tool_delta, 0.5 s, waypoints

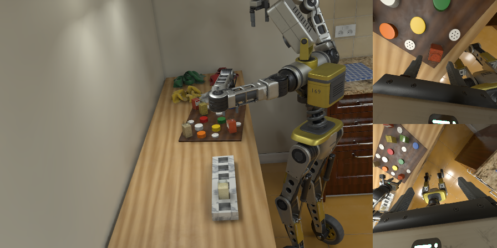R 351 456 2048, 0 100 0, 74 0 67, 110. L 126 840 1754, 0 100 0, 98 0 21, 61. Base. Camera 974, -6 45 89, 99 13 0

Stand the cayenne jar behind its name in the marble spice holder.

R500500500 L498503569 B500500500
